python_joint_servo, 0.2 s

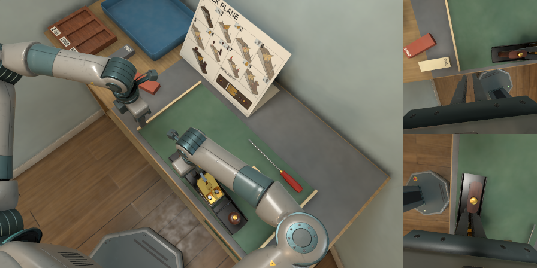R joints 105 22 -103 110 -80 79 11, 534 -45 56, 0 0 -100, 96 -28 0, 9. L joints 112 40 -96 110 -72 92 56, 548 185 162, 0 0 -100, -24 -97 0, 17. Torso joints 621. Base. Camera 324 -221 1012, 32 23 -92, 57 -82 0
right.servo_j([1.832, 0.392, -1.791, 1.917, -1.389, 1.379, 0.196])
right.gripper.move(0.009)
left.servo_j([1.953, 0.694, -1.682, 1.919, -1.253, 1.598, 0.972])
left.gripper.move(0.017)
torso.move(0.621)
base.move(0.000, 0.000, 0.000)

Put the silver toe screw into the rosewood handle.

right.servo_j([1.825, 0.392, -1.795, 1.921, -1.398, 1.374, 0.200])
right.gripper.move(0.000)
